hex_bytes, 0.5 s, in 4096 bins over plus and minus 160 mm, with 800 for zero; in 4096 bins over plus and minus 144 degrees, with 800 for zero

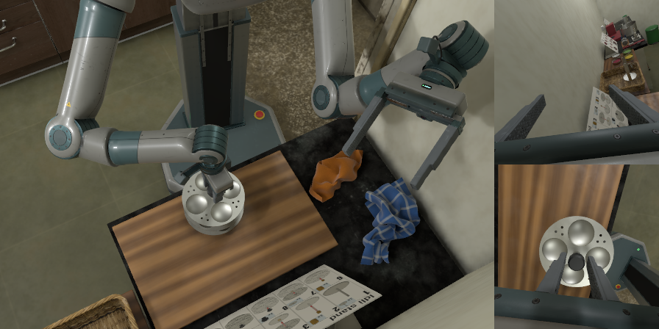R -37 1196 495, 0 100 0, -51 0 86, 42. L 267 756 368, -56 29 -77, -67 40 63, 128. Camera 1355, 4 90 43, 100 -4 0

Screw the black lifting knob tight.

8017FD7E6801802476AD4800800800800800800000
